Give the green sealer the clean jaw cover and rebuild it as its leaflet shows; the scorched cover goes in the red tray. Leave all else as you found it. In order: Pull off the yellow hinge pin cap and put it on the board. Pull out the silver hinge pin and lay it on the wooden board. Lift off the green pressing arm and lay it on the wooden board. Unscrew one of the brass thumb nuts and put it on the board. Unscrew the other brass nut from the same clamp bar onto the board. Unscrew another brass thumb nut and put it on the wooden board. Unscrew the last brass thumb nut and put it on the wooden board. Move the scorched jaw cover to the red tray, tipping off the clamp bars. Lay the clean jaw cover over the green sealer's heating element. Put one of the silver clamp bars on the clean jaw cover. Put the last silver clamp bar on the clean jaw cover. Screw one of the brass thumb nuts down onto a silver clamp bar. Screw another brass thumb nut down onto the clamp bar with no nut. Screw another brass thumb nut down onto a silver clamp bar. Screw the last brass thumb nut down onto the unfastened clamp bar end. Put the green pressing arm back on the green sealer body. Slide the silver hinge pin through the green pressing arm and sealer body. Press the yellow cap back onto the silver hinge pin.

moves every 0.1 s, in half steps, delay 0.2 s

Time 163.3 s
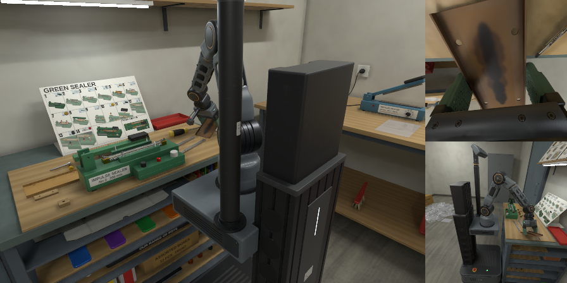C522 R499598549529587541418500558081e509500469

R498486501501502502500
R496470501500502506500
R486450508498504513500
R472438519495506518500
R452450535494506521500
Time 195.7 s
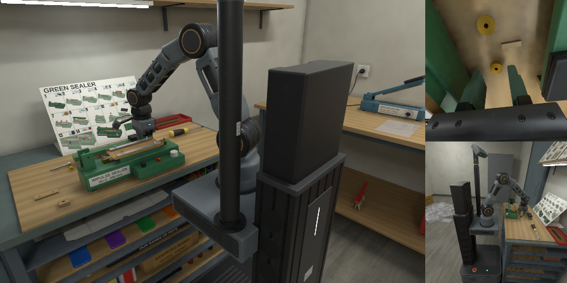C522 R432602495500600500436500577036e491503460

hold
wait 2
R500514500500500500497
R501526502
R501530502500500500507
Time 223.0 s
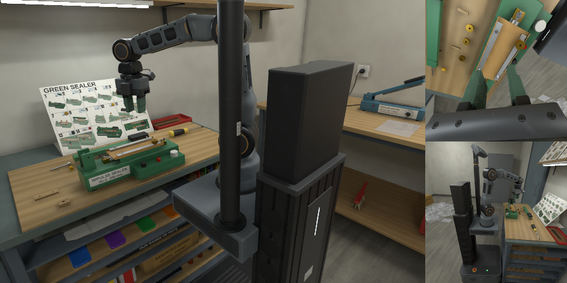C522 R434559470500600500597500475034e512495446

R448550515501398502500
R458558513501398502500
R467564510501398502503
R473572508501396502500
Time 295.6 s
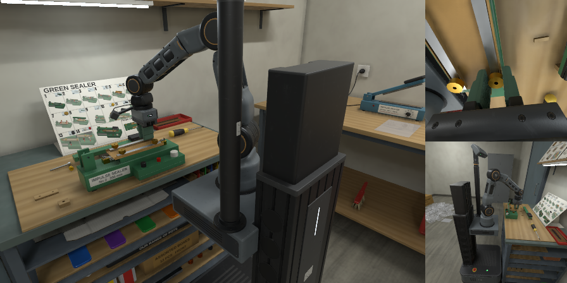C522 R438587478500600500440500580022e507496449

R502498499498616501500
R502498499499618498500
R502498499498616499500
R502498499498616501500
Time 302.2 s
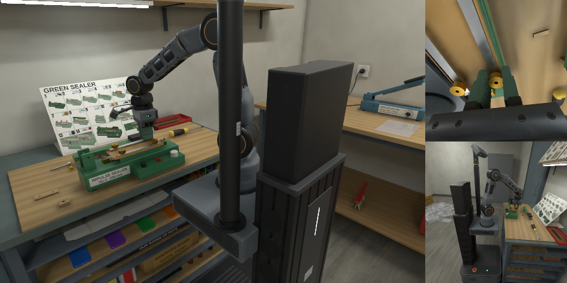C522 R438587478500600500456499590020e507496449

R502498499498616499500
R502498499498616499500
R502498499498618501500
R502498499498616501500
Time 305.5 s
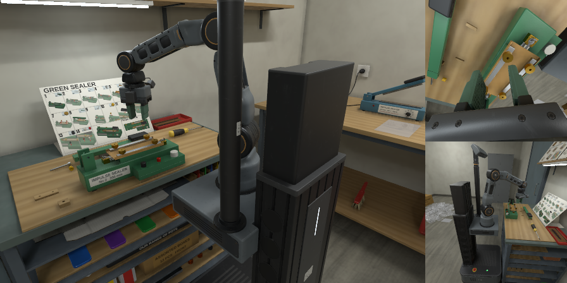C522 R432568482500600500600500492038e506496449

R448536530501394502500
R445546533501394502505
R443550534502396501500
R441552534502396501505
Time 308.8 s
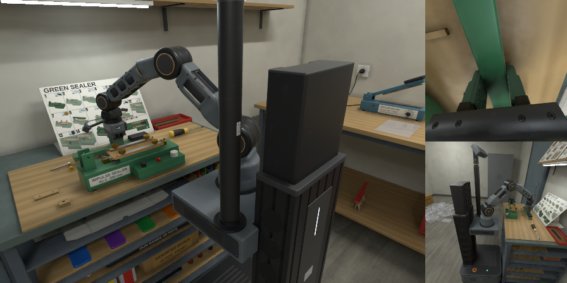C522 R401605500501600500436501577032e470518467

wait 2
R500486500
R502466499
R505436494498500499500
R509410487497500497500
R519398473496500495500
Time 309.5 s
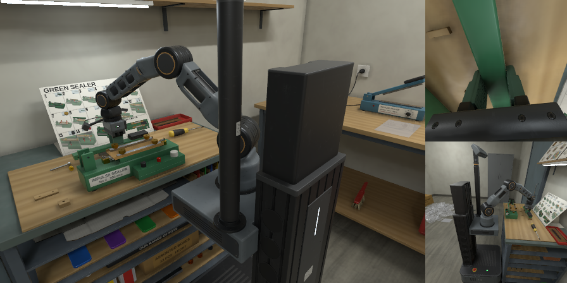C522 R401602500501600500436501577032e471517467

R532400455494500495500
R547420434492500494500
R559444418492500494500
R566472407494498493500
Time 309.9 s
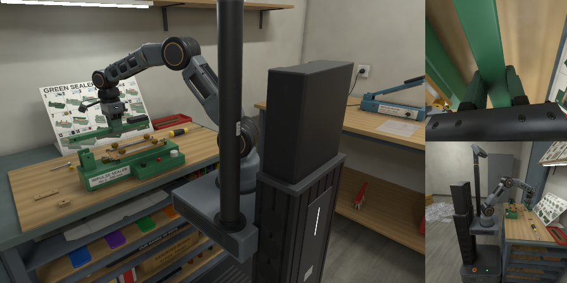C522 R405582494504600497437505577032e478510462

R572494404494498493500
R567508411494500495500
R558512422495500497500
R542510444497500497500
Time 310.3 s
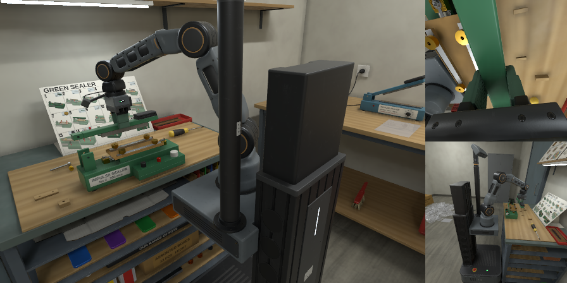C522 R418575477507599493436510576032e493500452

R523506466
R510502485498500499500
hold
hold
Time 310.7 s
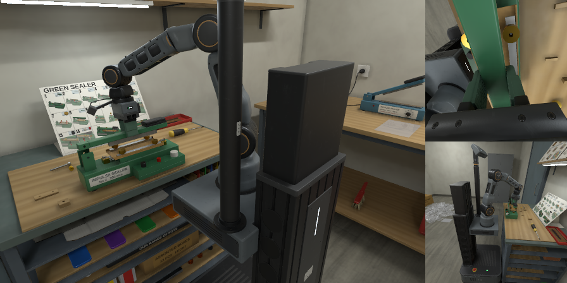C522 R429577461509599490437513576032e501497448

hold
R502500499
R502504499
R502506499
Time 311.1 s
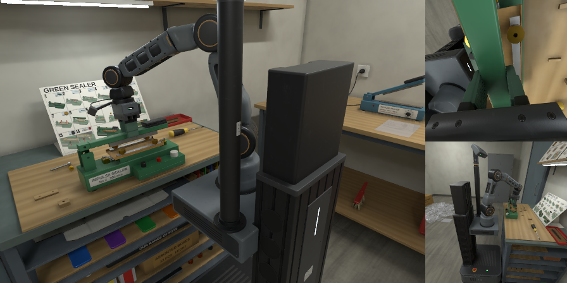C522 R429578461510599489437514576032e501497448

R501506502
R497506505502500499500
R497504505502500501500
R498502501503500503500
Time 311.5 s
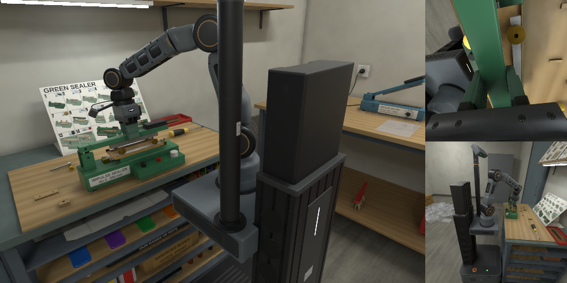C522 R430579461510599490437514576032e501497448

R500500500505502503500
R500500500505500503500
R501500502505500503500
R500500500505502503500
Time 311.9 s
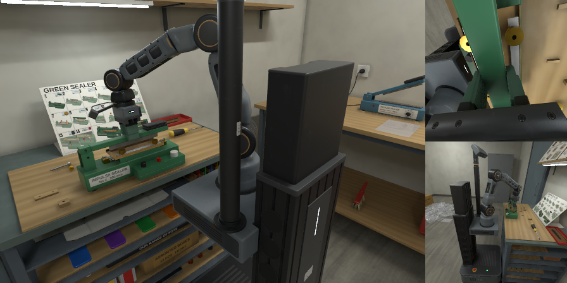C522 R429580461508599493436511576032e501497448

R500500500506502505500
R500502500506500505500
R500504500506500505500
R502506499506500505500
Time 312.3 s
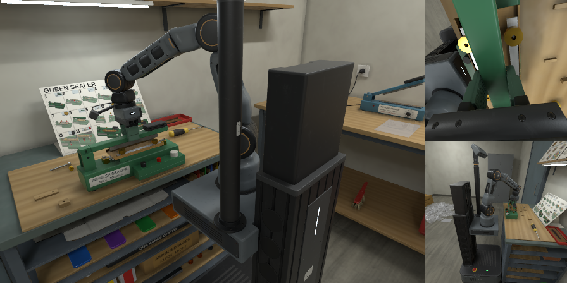C522 R429581461505600496436506577032e503497447

R502508499503500503500
R500508500502500501500
R500508500502500501500
R502508499
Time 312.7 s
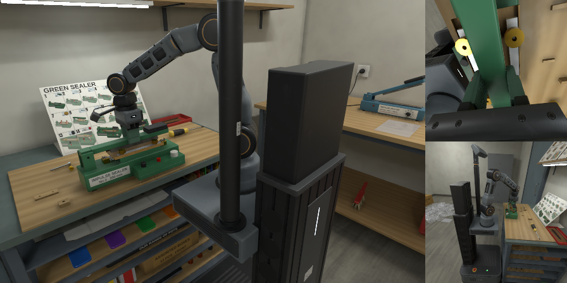C522 R429582461502600499436502577032e504497446

R502508499
R500506500
hold
hold
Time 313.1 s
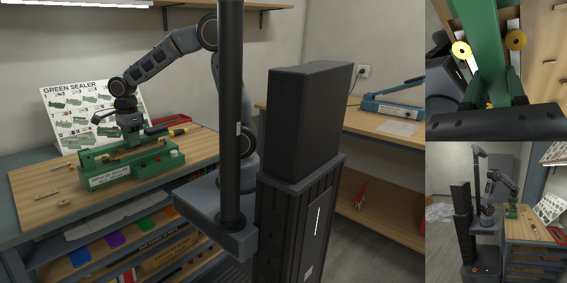C522 R429585461501600500436500577032e503497446

hold
R500500500502500499516
R500502500
hold
R500502500499500498500
hold
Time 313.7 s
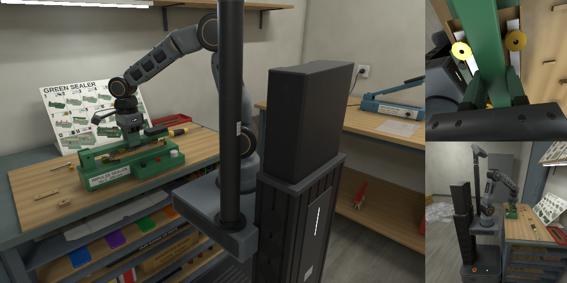C522 R429585461500600501436500577032e504497446

hold
hold
R500490500
R500478500
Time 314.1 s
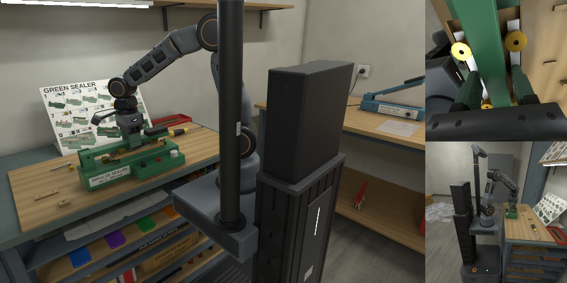C522 R429585461501600500436500577048e503497447

R498456501
R494432502
R475434505501500498500
R448454513
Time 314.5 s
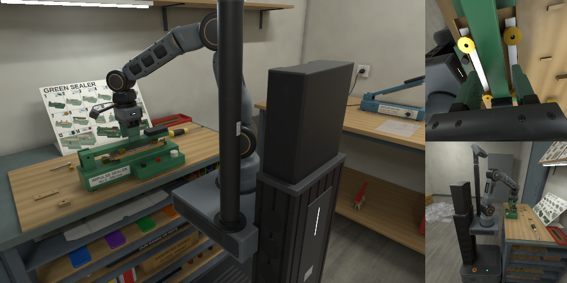C522 R429578461501600500436500577048e505496446

R428488517501500498500
R422522519501500498503
R414546519
R404558522502500499500
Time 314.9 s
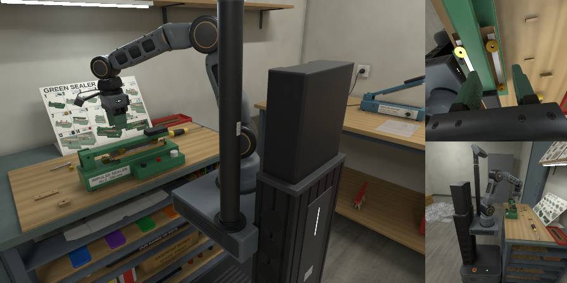C522 R419570463502600501436501577048e498498447

R401564523
R401566523502500499494
R401566523502500499500
R400566521502500499500
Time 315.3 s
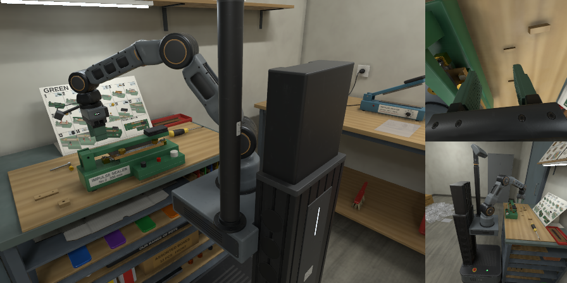C522 R396583469504600502436501577051e477508452

R406562522502500499504
R412556520
R432544516
R457532511
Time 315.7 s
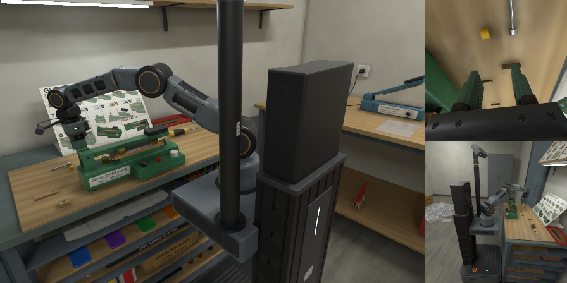C522 R377595473506600503436501577045e456529455

R476518505
hold
R498502501
hold
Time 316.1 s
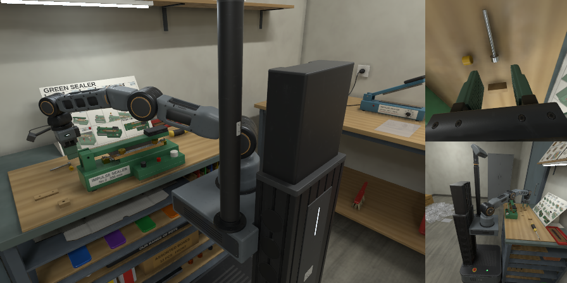C522 R366602475506600504436501577045e447548457

R500500500500500500483
R500510500
R501524502500500500481
R501534502
R500536500
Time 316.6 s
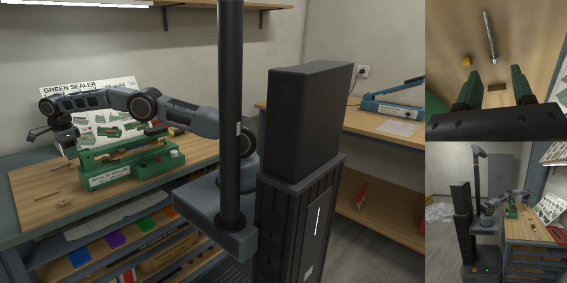C522 R366603475505600504436501577045e447549457

R502526499
R500510500
hold
R500500500500500500480
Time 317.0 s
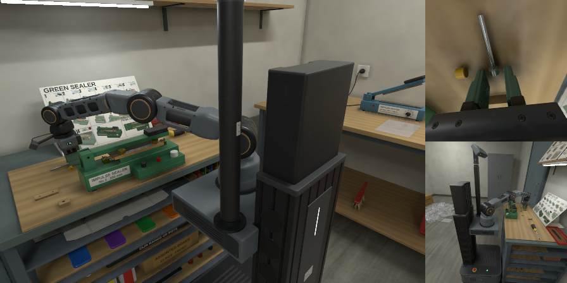C522 R366610475506600504436501577026e446550458

hold
hold
hold
hold
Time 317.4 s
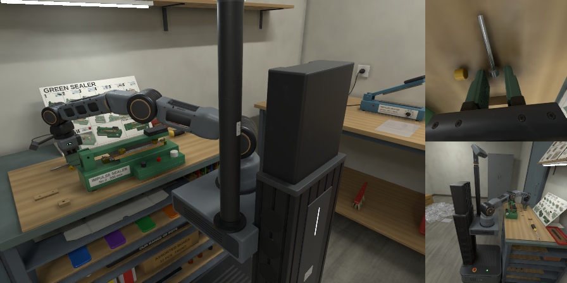C522 R366610475505600504436501577024e446550458

hold
hold
hold
R500486500500502500500
R500474494500508500500
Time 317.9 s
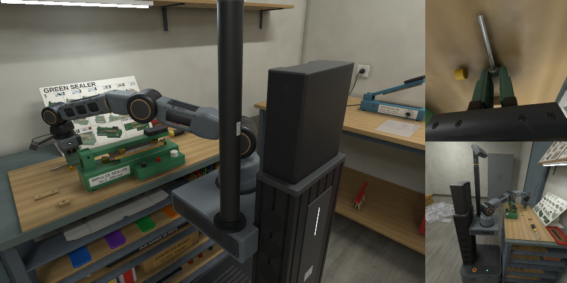C522 R366610475505600504436501577013e446550458

R500466473501514502500
R502464449501520502500
R504460428501526502500
R507458412500530500500
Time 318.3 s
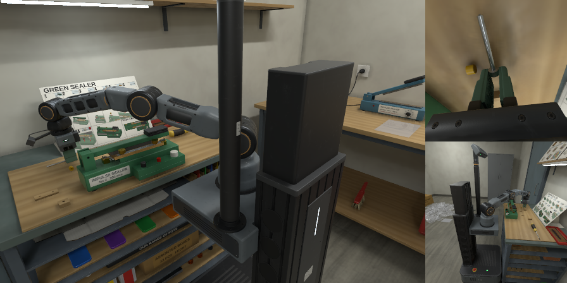C522 R366604471505600504442500582013e447547456

R513452402500536500500
R520448398501538502500
R529446400501540502500
R538444403501542502500
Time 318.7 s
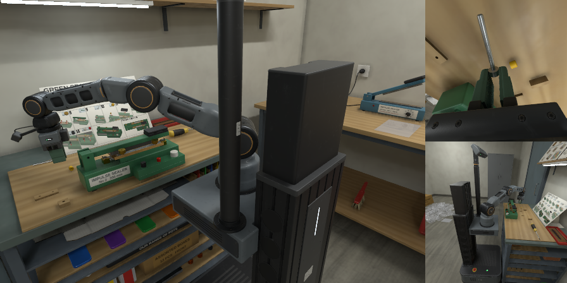C522 R369594451504600503465499594013e450538447

R549442410498542501500
R559442418498542501500
R571442429500544500500
R582444438500544500500
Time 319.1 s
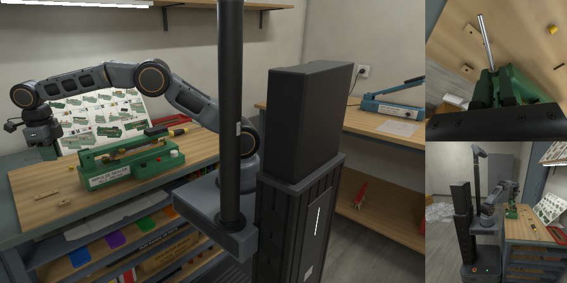C522 R376583432503600502492498600013e459525438

R593446454501540502500
R597450467500538500500
R595462476498538501500
R591482483498540501500
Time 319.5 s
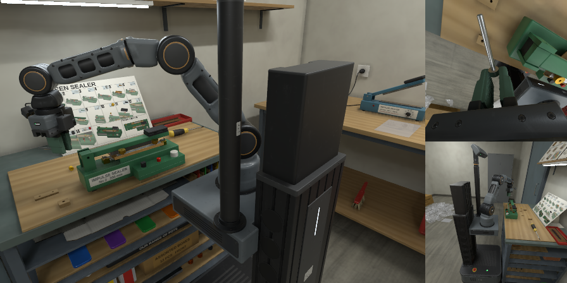C522 R397570418502600502528498596013e475509434

R578518489500544500500
R558552493500548500500
R534572496498546501500
R518572497498538501500
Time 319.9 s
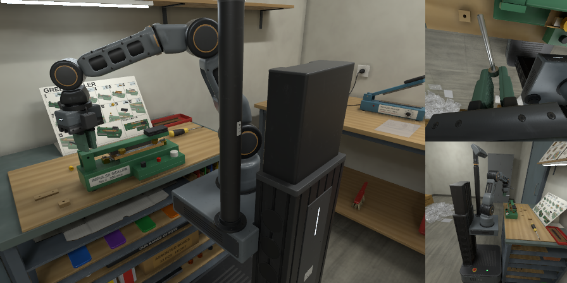C522 R414568414501600501554499584013e493500436

R506554500500524500500
R499534502500512500500
R496516507500506500500
R494504508
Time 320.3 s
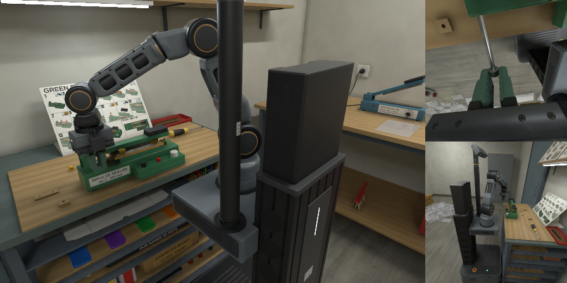C522 R419583414501600500576499565013e494500436

R495498506
hold
hold
hold
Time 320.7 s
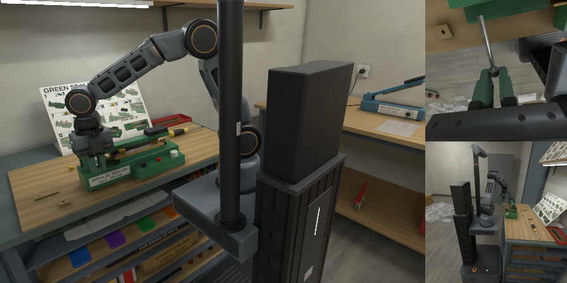C522 R418585415501600500577499564013e492500436

R499500502
R495500506
R494500508
R494500508
R494498508
R494498508
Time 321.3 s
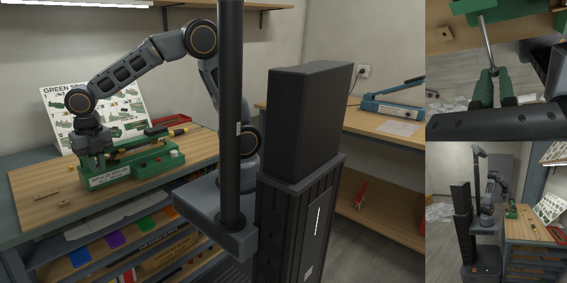C522 R417585416501600500577499564013e492501436

R493500511
R492500509
R492500509
R494500508
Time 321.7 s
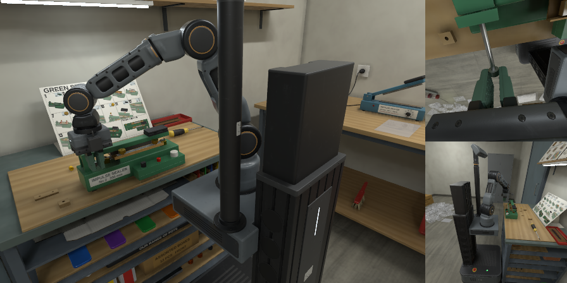C522 R416584418501600500577499564013e491501436

R494500508
R492500509
R492500509
R495500510
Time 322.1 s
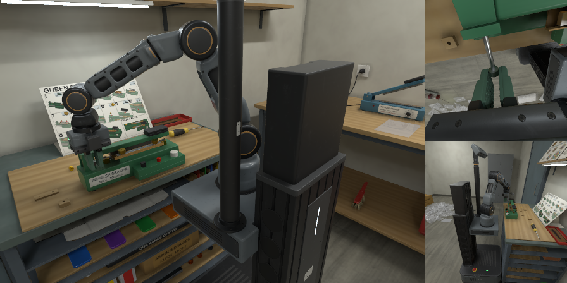C522 R414584420501600500577499564013e490501437

R495500510
R492500509
R492500509
R494500508
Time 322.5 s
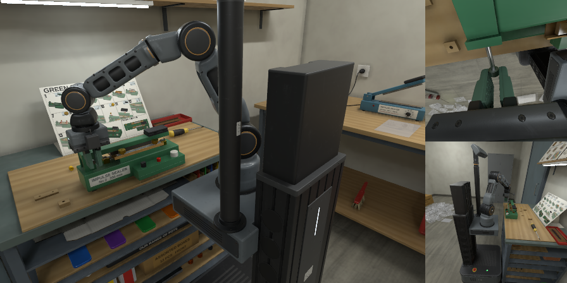C522 R413584422501600500577499564013e489502437

R494500508
R492500509
R492500509
R494498508
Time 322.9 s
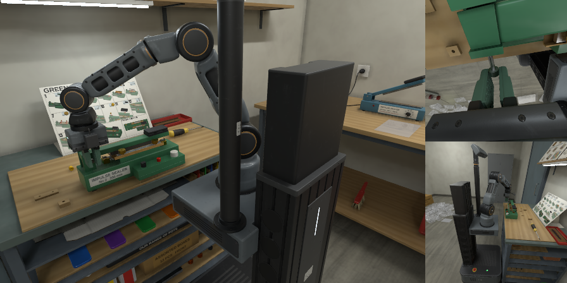C522 R411585423501600500577499564013e488502437

R494500508
R493500511
R492500509
R494500508
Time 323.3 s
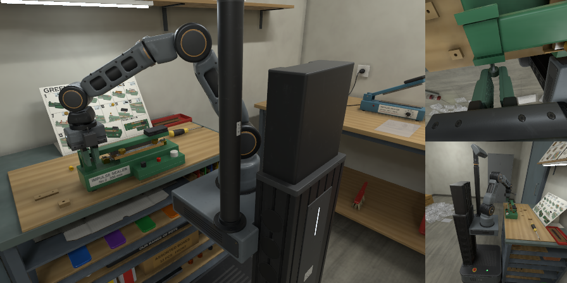C522 R410584425501600500577499564013e486503438

R494500508
R494498508
R494498508
R495500506
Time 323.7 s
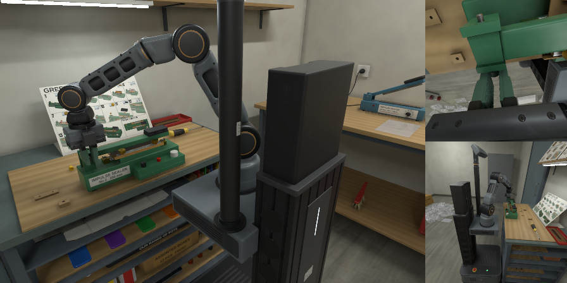C522 R408585427501600500577499564013e485503438

hold
R499500502
hold
hold
